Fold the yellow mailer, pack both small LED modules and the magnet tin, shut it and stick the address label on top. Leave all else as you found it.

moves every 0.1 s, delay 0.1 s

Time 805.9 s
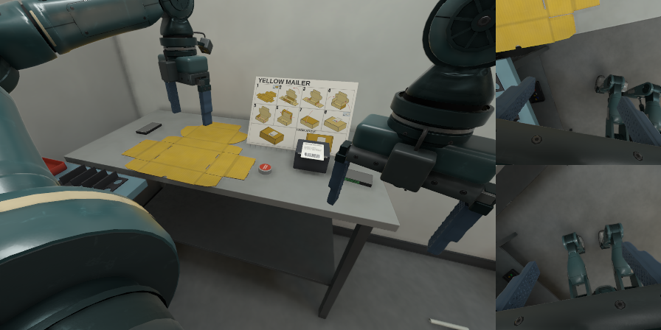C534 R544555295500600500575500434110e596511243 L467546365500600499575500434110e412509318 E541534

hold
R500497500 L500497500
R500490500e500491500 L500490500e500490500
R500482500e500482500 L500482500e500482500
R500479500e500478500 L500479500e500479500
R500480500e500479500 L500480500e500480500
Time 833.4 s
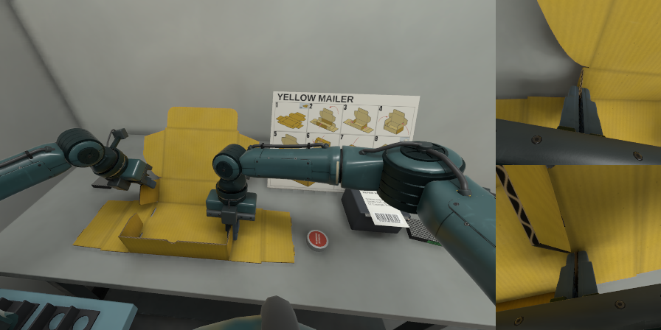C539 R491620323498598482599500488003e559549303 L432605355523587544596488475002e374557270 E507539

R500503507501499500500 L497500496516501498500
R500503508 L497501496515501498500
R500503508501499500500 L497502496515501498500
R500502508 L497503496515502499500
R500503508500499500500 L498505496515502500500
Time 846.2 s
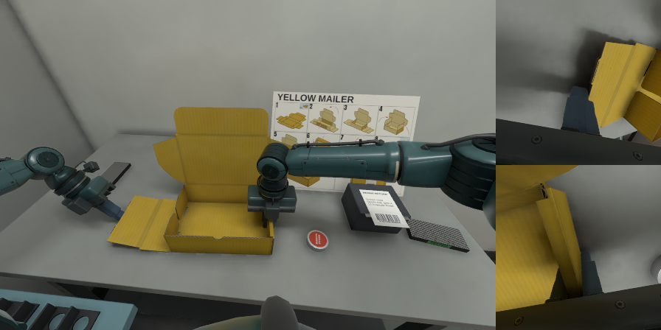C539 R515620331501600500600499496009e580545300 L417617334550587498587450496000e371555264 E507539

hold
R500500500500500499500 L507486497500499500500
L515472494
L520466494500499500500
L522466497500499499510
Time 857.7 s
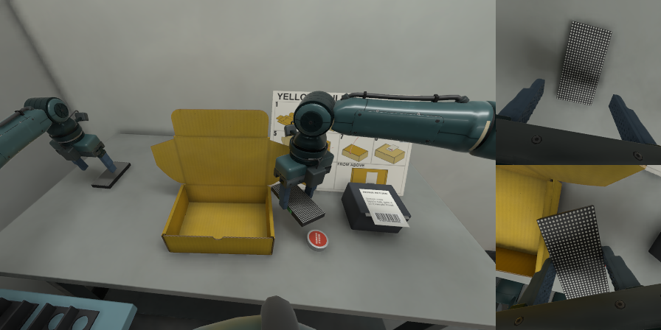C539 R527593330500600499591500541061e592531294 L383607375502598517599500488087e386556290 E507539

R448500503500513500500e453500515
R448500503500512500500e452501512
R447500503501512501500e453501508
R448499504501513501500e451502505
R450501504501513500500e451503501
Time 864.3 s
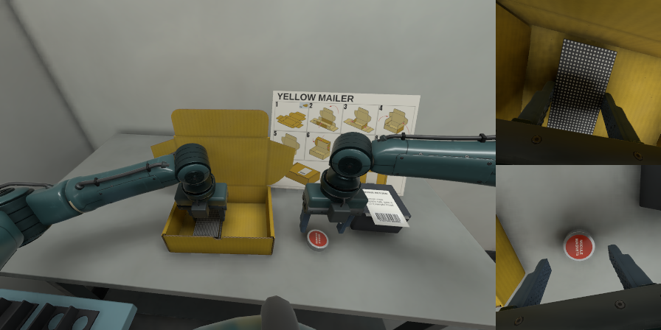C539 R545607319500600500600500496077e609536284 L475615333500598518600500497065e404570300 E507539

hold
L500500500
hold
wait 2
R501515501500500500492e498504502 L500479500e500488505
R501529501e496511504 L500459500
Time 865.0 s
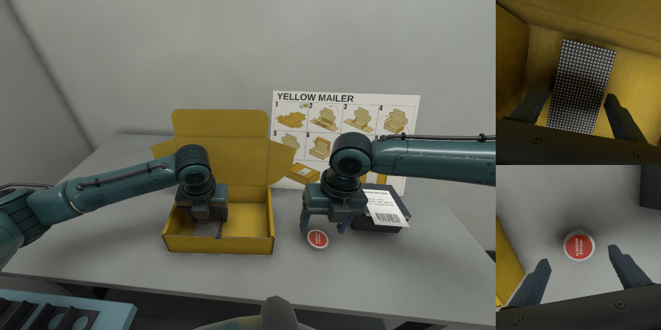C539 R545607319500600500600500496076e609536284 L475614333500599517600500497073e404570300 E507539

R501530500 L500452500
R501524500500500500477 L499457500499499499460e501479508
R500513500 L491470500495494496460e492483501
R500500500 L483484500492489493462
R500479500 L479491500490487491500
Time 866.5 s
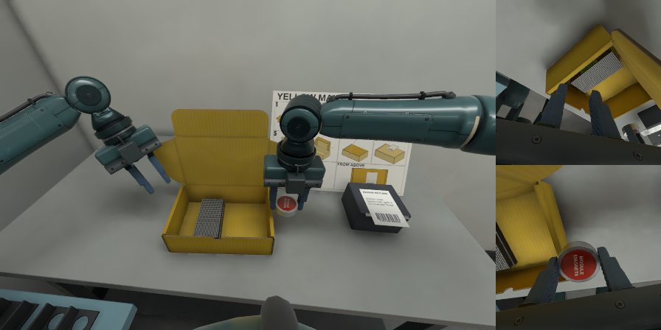C539 R520593326500600499600500496050e590529295 L449584333539591487578475557030e382556285 E507539

R455502511501500500500 L479493500490486491500
R460509510 L478492501490487490500
R468516508 L479492500490487491500
R482513505 L480491503491486491500
L481491506491486491500
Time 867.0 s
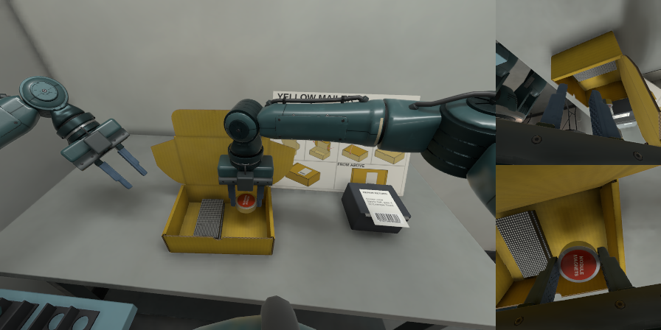C539 R499598331500600499600500496050e568532302 L438580333558580484555476580030e376554276 E507539

R500500500 L486491511490487491500
L492491516490487491500
L498492520490487491500
L501493521490486491500
L504494521491486491500
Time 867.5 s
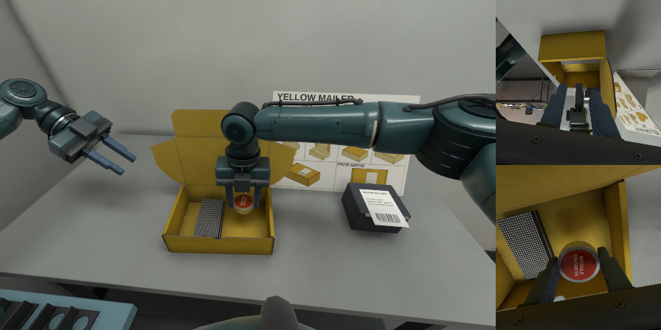C539 R499598331500600500600500496050e567533302 L433575341575565487529486594030e376554276 E507539

L505494521491486491500
L505494521491487490500
L504495520491487491500
L503497512494492495500
L501499504
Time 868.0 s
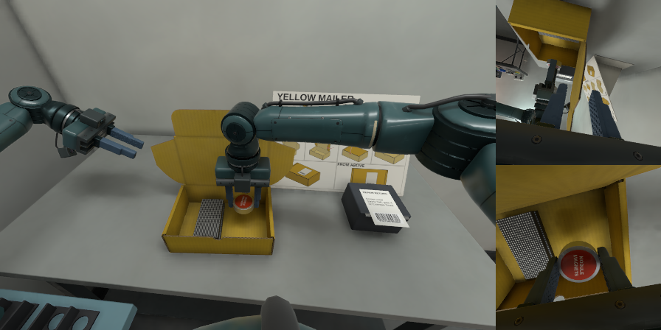C539 R499598331500600500600500496050e567533302 L435572352586550497504500600030e379557280 E507539

hold
hold
R500517501
R501535500
R501542500500499500500e498519501
R500539500e496517501 Le499498499
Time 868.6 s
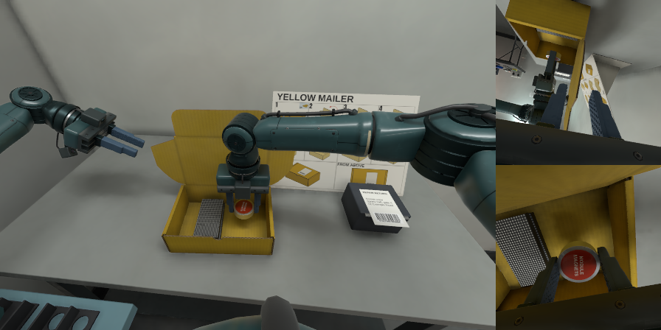C539 R499606331500600500600500496050e566537303 L435572353586550497503500600030e380558281 E507539

R500528500
R500515500500500500511
R500506500
hold
R500500500
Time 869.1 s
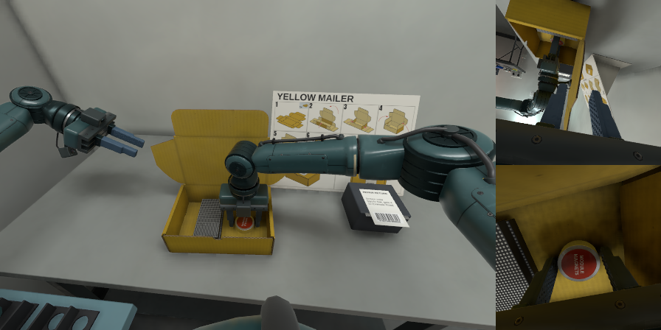C539 R499619331500600500600500497061e565544303 L435572353586550497504500600030e379557281 E507539

hold
hold
R500484500
R500468500
R500462500
R500463499e505480498
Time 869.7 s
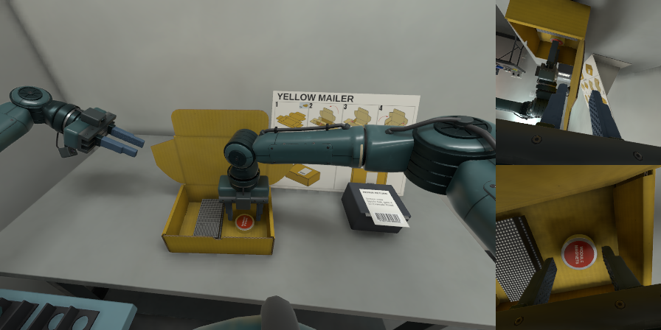C539 R499610331500600500600500497061e566540303 L435572353586550497504500600030e379557281 E507539

R500464500e502478498
R502465500501499501464
R510475499503494503500
R518486499506489506500 L500500500
R521491500508486508500
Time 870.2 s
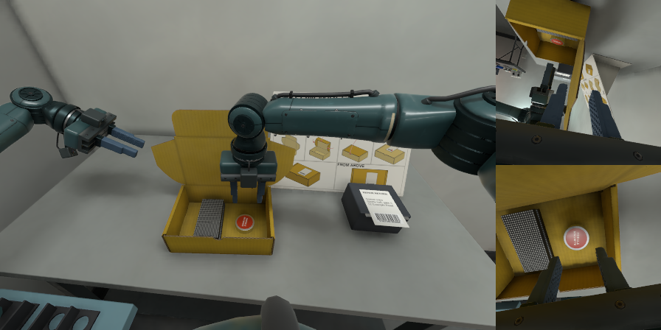C539 R502593331497600503600503503042e571531301 L435572353587550497504500600030e379557281 E507539

R522491499508486508500
R522491499508486508500
R522491499508485508500
R522492499508485508500
R522491500508486508500e536504479
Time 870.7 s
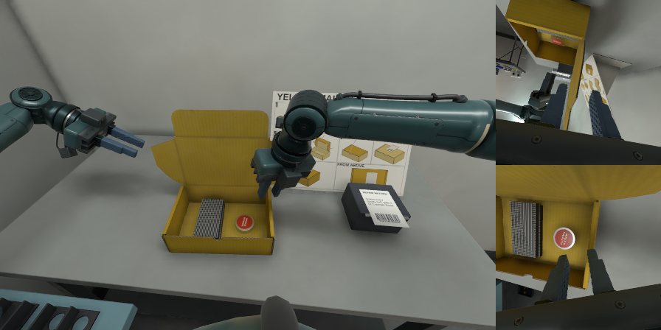C539 R514588331479596516593515532025e592531294 L435572353587550497504500600030e379557281 E507539

R521490500508486508500e535505477
R522490500508486508500e534507475
R522491499508486508500
R521491500508486508500
R521491500508486508500
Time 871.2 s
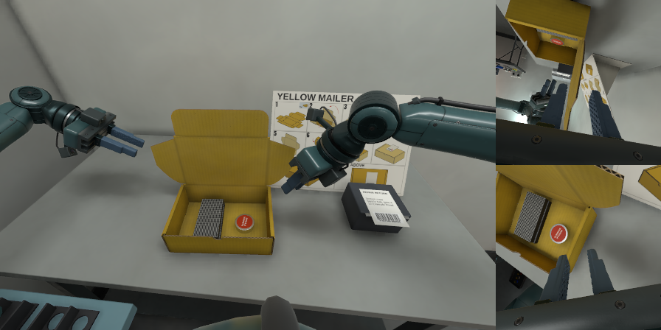C539 R526583330459588523578521558025e611535281 L435572353586550497504500600030e379557281 E507539

R522491501508486508500
R520491505509486508500
R518491511509486508500
R513493516508486508500
R508494521508486508500
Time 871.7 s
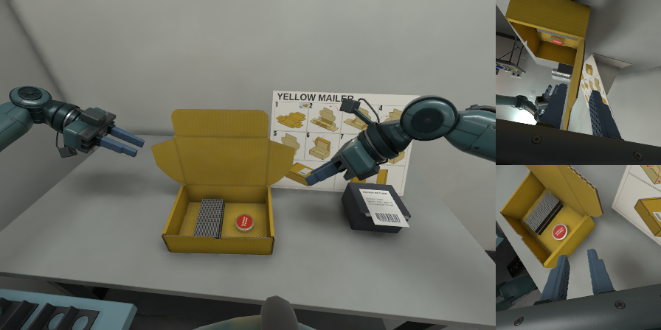C539 R537578333440577522557521580025e622541269 L435572353586550497503500600030e379557281 E507539

R503496524509486508500
R499497524509486508500e491510512
R498498524509486508500
R499498524509486507500
R498498524509486508500
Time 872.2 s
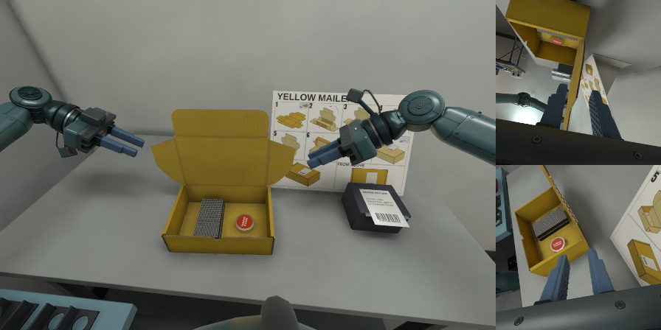C539 R538576346424564515530514594025e619548273 L435572353586550497503500600030e379557281 E507539

R498498524509486508500
R498498524509486507500
R498498523509487507500
R499499514506492504500
R500500505
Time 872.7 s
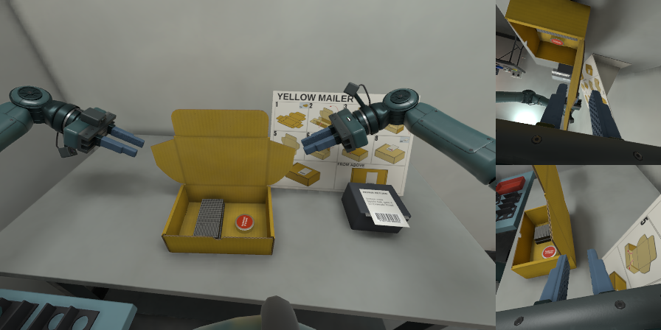C539 R537575358414550503503501600025e606555285 L435572353586550497503500600030e379557280 E507539

R500499501500500500500
hold
R500500500
R499500499 L503500500500500500490
R490501499 L519500499
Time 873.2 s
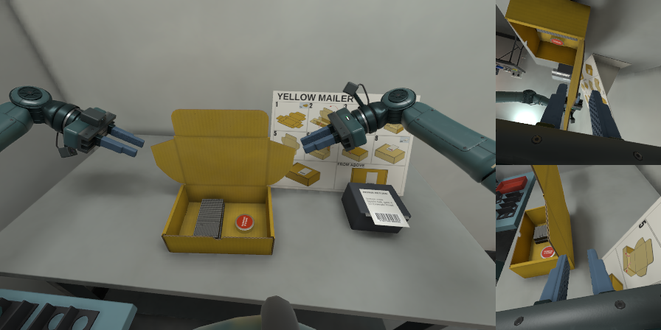C539 R537575359414550502503500600025e605555286 L435572353586550497503500600030e379557281 E507539

R480503499499500500500e495498504 L536500498499500500500
R475503498498500500500 L544500497
R477502498 L545499497499499499500
R486502499 L545500497
L542500497499500500500
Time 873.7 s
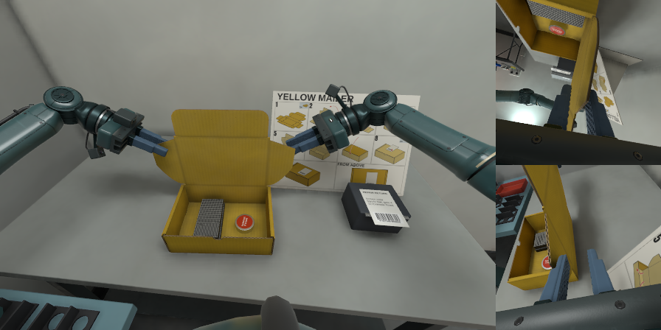C539 R527576358414550501502502600025e602555288 L455572351587550497503502600020e382559283 E507539

R500501500 L526499499
hold
hold
L499500500500500500480
hold
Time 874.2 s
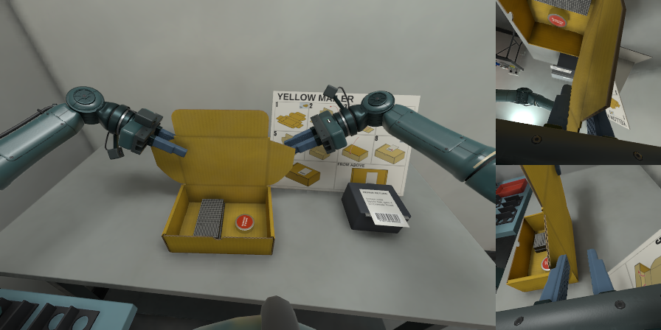C539 R527577358414550501503502600025e602555288 L465572351587550496503502600020e385561287 E507539

hold
hold
hold
hold
R500500498500500500505
R498500488
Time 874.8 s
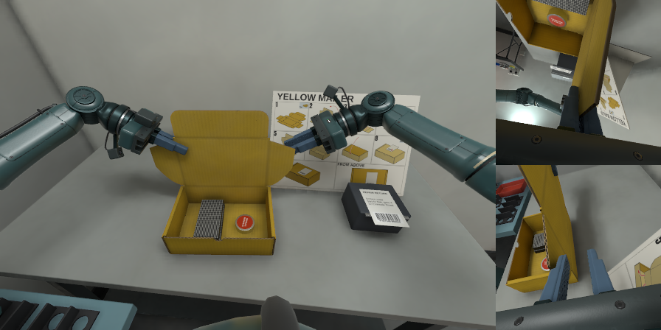C539 R527577358414550501503502600025e601555288 L464572351587550496503502600002e385561287 E507539

R495500478499500500511
R490499477
R484499481500500501508
R478499487
R476500491 L501500501
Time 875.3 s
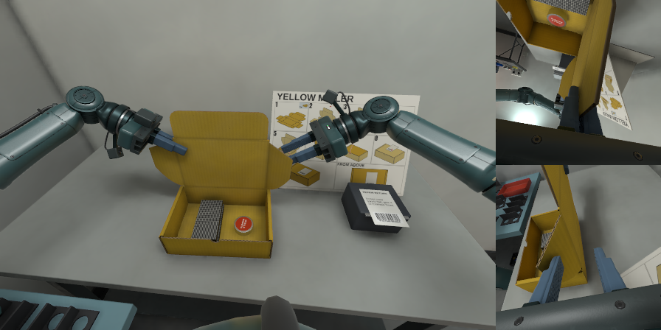C539 R523576349414550502503502600046e607556284 L464572350586550494505502600002e385561287 E507539

R474500493e493496507
R475500495500500500488e492497507
R477499499e489499509
R480500504500500500475
R484500508
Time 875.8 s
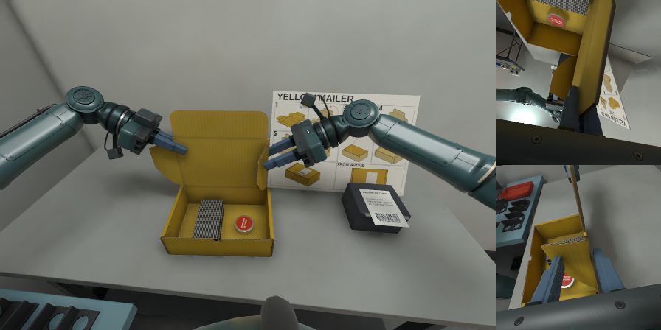C539 R510576346413550501503502600035e603556287 L464572351586550496503503600002e385561287 E507539

R487500507500500500490
R493500507500500500490
R498500507500500500495
hold
hold
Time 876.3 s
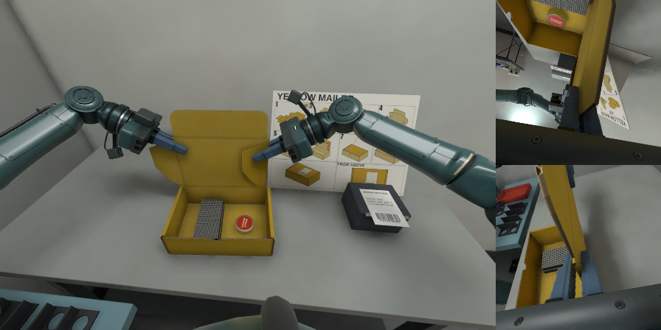C539 R505576350414550501502503600012e598556291 L464571351586550496503502600002e385561287 E507539

hold
R501500501500501500488
hold
hold
hold
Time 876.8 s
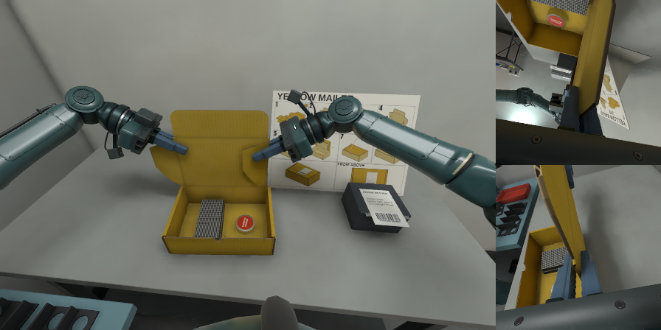C539 R505576350414550501502503600008e598556291 L464571351587550496503502600002e385561287 E507539

hold
hold
L500500500500500500514
hold
hold
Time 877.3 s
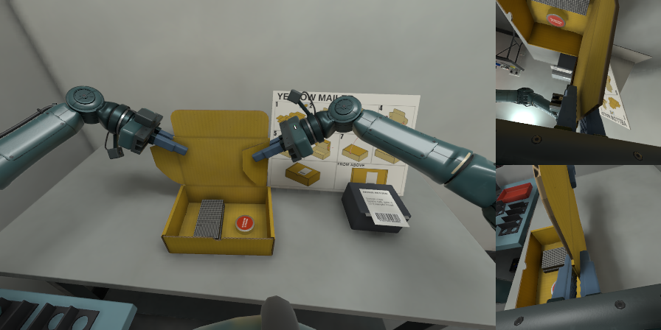C539 R505576350414550500502503600007e597556291 L465571351586550496503502600011e385561287 E507539

hold
L490499500500499500509
L472498499
L460496499
L456495499
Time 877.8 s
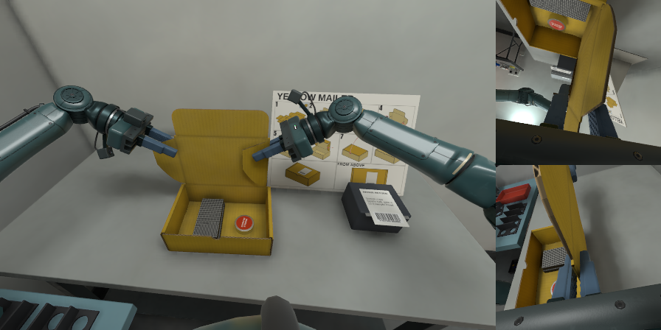C539 R505576350414550501503503600007e598556291 L457571350587550497502502600025e383560284 E507539

L456496500
L457497501
R500500500500500500500 L467502508e499494499
L484511521501499500500e509501513
L507517523
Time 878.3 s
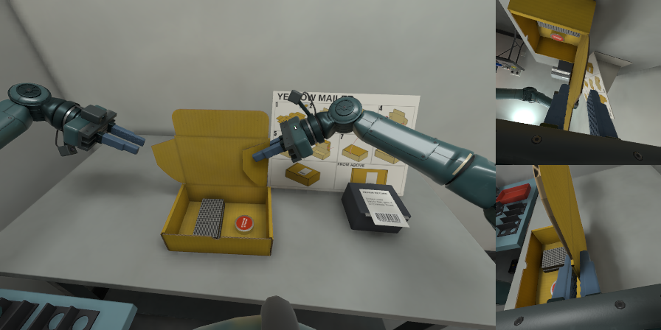C539 R505577350414550501503502600007e598556291 L436570353587550497502502600025e379557280 E507539

L528517513
L531511497500500501505
L519505482
L518505476499501500512
L520505479
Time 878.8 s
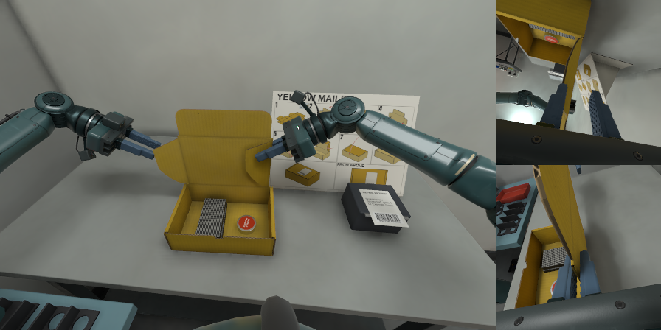C539 R507577351414550502503503600007e598556290 L444575353587550498502501600035e382560283 E507539

R493500499 L523505484500499500508
L525504490
L525501492
L525500493
L524500496500500500488
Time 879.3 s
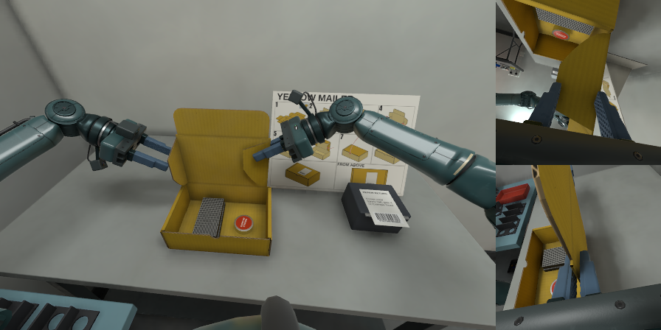C539 R506577350414550502503502600006e598556290 L456576346587550497502502600046e379560279 E507539

L523500500
L523500504500501500478
L519500505
L512500506500501499487
L504500507
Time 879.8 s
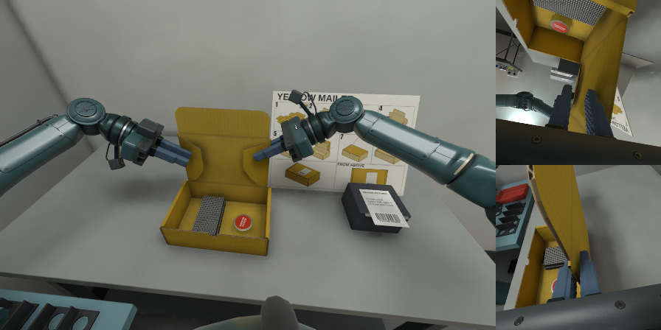C539 R506577351414551502504503600007e598556290 L466576347586550497502502600014e382562283 E507539

L500500505
L499500503
hold
hold
L500500500501499500488
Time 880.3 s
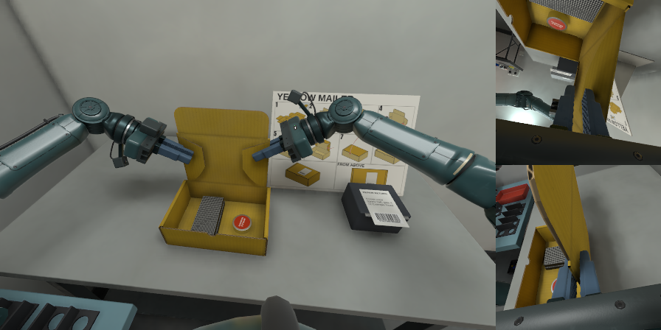C539 R505577351414551502504502600007e598556290 L466576349587550497502502600012e384563285 E507539

hold
L500500500500500500500
hold
hold
hold
L489500503500503500500
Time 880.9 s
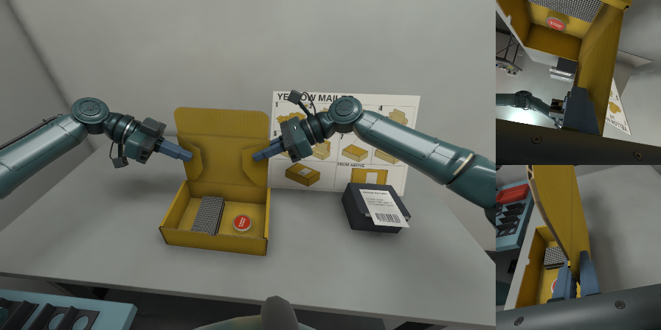C539 R505577350414551502504502600007e598556290 L466576349587550498502502600000e384563285 E507539

L476500505501506500500
L470500506501506500500e500495503
L473500505501506500540e501494504
L484500503500504500540
L495500501500501500540
